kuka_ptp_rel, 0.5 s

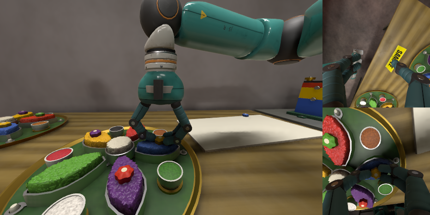R joints 97 52 -65 123 -95 94 22, 394 -80 40, 1 1 -100, -35 -93 -1, 15, tips 0 -19 130, 12 12 131, -12 14 131. L joints 105 131 -76 130 -70 85 33, 304 442 153, 0 1 -100, 99 17 0, 70, tips 0 44 145, 12 -43 146, -12 -43 147. Torso joints 392. Base. Camera 187 -25 169, 94 -26 -23, -26 -96 0

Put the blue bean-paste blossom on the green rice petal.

R: PTP_REL {A1 0.92, A2 0.71, A3 1.05, A4 0.30, A5 1.68, A6 0.78, A7 -0.08}
R: GRIP(35.6)
R: SET_thumb({thumb_x 0.0, thumb_y -7.5, thumb_z -0.2})
R: SET_index({index_x 0.0, index_y 13.9, index_z 0.1})
R: SET_middle({middle_x 0.0, middle_y 11.0, middle_z 0.2})
L: GRIP(69.8)
